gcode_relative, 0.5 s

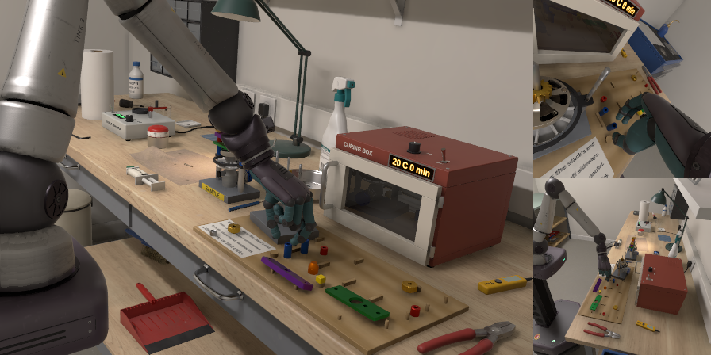R 501 0 55, 0 0 -100, 50 -87 0, 22, tips 15 28 124, 23 65 125, 6 65 125, -10 40 66, -21 39 60. Base. Camera -97 -702 456, 58 75 -31, 80 -59 7

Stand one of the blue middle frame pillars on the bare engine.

G91 G1 X1.3 Y0.1 Z-13.8 A0.0 B0.0 C0.0 S13.8
M100 (thumb) -0.1 4.3 0.0
M100 (index) 0.0 -5.7 -0.6
M100 (middle) 0.0 -5.2 -0.1
